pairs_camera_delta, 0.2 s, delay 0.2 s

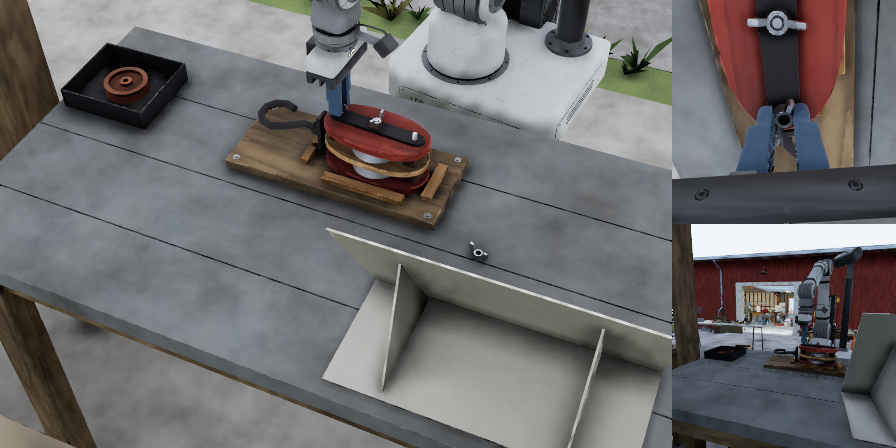R 5 -190 1514, 3 68 73, -47 66 -59, 14. Base. Camera 1932, -4 -68 -73

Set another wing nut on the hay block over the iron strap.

position x=+0 y=+1 z=+1 rotation rx=+0.0 ry=+0.9 rz=+1.0 grip=+26 | base forward=+0 left=+0 turn_left=+0.0
